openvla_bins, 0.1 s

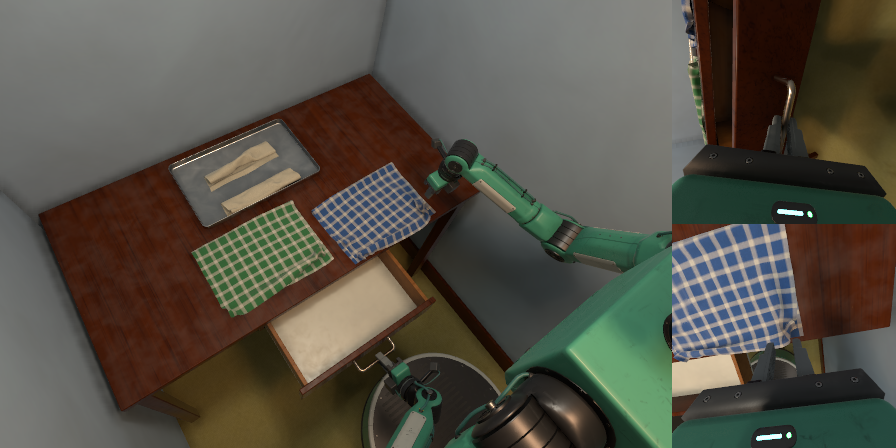R 304 -101 1315, -16 39 91, 82 -46 34, 26. L 135 406 1260, -50 -34 79, 26 82 51, 10. Base. Camera 1996, 9 -49 -87

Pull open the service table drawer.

128 128 128 128 128 128 60 129 130 127 128 128 128 0 128 128 128
